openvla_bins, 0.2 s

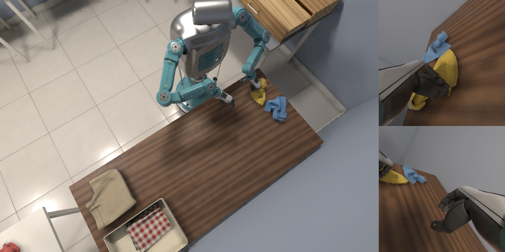R 254 -149 1388, 19 38 91, 88 35 -33, 40, tips 15 19 125, 21 74 126, 4 75 126. L 502 -287 1627, 1 30 95, -87 -48 16, 0, tips 15 -40 125, 22 -49 125, 4 -50 125. Base. Camera 1487, 0 -29 -96

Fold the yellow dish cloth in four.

128 128 128 128 128 128 107 128 128 128 128 128 128 128 128 128 128 128 125 127 130 129 0 128 128 128 128 128 128 128 128 128 128 128 128
